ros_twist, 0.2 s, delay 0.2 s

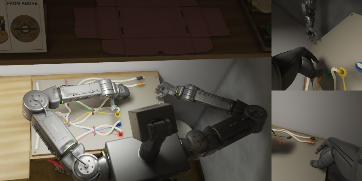R 454 -232 52, 8 57 -82, 99 -14 0, 14, tips 13 21 105, 12 58 106, 5 37 62, -8 34 55, -18 33 50. L 440 -38 83, 15 0 -99, -23 97 -4, 13, tips 13 -22 105, 13 -57 105, 6 -36 63, -8 -34 55, -18 -33 50. Base. Camera -323 307 1385, 50 -27 -82, -28 -95 14

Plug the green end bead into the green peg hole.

right_twist: {linear: {x: 0.000, y: 0.000, z: 0.000}, angular: {x: 0.00, y: 0.00, z: 0.00}}
right_gripper: {position: 0.013}
right_thumb: {thumb_x: 0.000, thumb_y: 0.000, thumb_z: 0.000}
right_index: {index_x: 0.000, index_y: 0.000, index_z: 0.000}
right_middle: {middle_x: 0.000, middle_y: 0.000, middle_z: 0.000}
right_ring: {ring_x: 0.000, ring_y: 0.000, ring_z: 0.000}
right_little: {little_x: 0.000, little_y: 0.000, little_z: 0.000}
left_twist: {linear: {x: -0.001, y: -0.008, z: 0.000}, angular: {x: -0.19, y: 0.44, z: 0.55}}
left_gripper: {position: 0.013}
left_thumb: {thumb_x: 0.000, thumb_y: 0.000, thumb_z: 0.000}
left_index: {index_x: 0.000, index_y: 0.000, index_z: 0.000}
left_middle: {middle_x: 0.000, middle_y: 0.000, middle_z: 0.000}
left_ring: {ring_x: 0.000, ring_y: 0.000, ring_z: 0.000}
left_little: {little_x: 0.000, little_y: 0.000, little_z: 0.000}
cmd_vel: {linear: {x: 0.000, y: 0.000}, angular: {z: 0.00}}
